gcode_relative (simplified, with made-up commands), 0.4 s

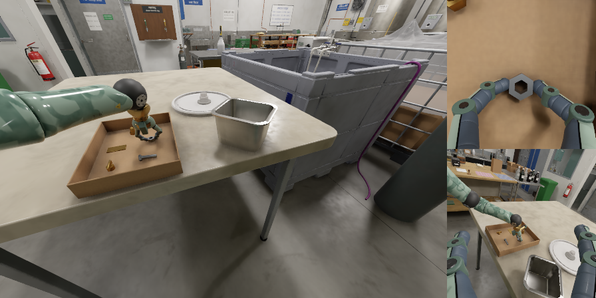R 398 -52 424, -18 98 -9, 93 20 32, 83, tips 0 -49 96, 0 49 97. L 394 423 17, 29 27 -92, 70 -72 1, 18, tips 0 14 96, 0 -14 97. Camera 110 38 292, 72 34 -60, 42 -91 0

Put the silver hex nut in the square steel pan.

T1 G91 G1 X-0.2 Y0.3 Z0.1
T2 G91 G1 X0.2 Y-12.2 Z68.9 A0.0 B0.0 C-1.2 S3.1
